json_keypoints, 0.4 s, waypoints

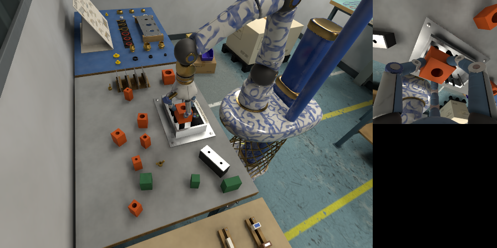R 446 54 140, -3 -2 -100, -1 -100 2, 55, tips 0 -29 145, 31 18 145, -37 20 146. Base. Camera 653 561 705, -26 -59 -77, -94 33 7
{"arm": {"points": [448.9, 56.3, 260.2, 446.3, 91.9, 139.7, 445.3, 17.0, 140.9], "thumb": [0.0, -29.0, 145.4], "index": [30.7, 17.7, 145.4], "middle": [-36.8, 20.4, 146.1]}, "base": [0.0, 0.0, 0.000]}

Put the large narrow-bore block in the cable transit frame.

{"arm": {"points": [449.0, 56.5, 238.5, 446.3, 84.3, 118.1, 445.5, 25.2, 119.0], "thumb": [0.0, -26.1, 144.3], "index": [16.8, 14.3, 142.4], "middle": [-19.7, 15.2, 142.2]}, "base": [0.2, 0.1, 0.001]}
